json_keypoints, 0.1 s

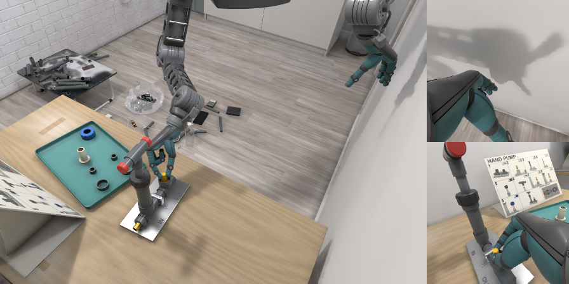R 537 -454 91, 67 -3 -75, -4 -100 0, 0, tips 15 36 124, 16 59 125, 6 45 63, -10 43 56. L 556 128 317, -3 -6 -100, -8 -100 6, 96, tips 15 12 123, 21 -106 124, 4 -106 125, -13 -107 122. Base. Camera 1078 -514 766, -66 25 -71, 31 95 5
{"right": {"points": [457.2, -451.2, 180.3, 537.5, -444.2, 90.9, 536.8, -464.6, 91.0], "thumb": [15.3, 36.4, 124.1], "index": [15.7, 58.6, 125.2], "middle": [6.4, 45.1, 62.7], "ring": [-10.4, 42.5, 55.7]}, "left": {"points": [559.5, 135.3, 436.3, 551.9, 70.7, 320.1, 560.9, 186.1, 313.1], "thumb": [15.0, 12.0, 123.1], "index": [21.1, -105.7, 124.2], "middle": [4.0, -106.2, 125.3], "ring": [-12.6, -106.9, 121.5]}, "base": [0.0, 0.0, 0.000]}

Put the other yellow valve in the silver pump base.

{"right": {"points": [457.1, -451.2, 175.3, 537.5, -444.4, 85.9, 536.8, -464.4, 86.0], "thumb": [16.0, 45.9, 121.0], "index": [17.1, 49.6, 122.3], "middle": [6.4, 45.1, 62.6], "ring": [-10.4, 41.8, 56.2]}, "base": [0.0, 0.1, 0.000]}
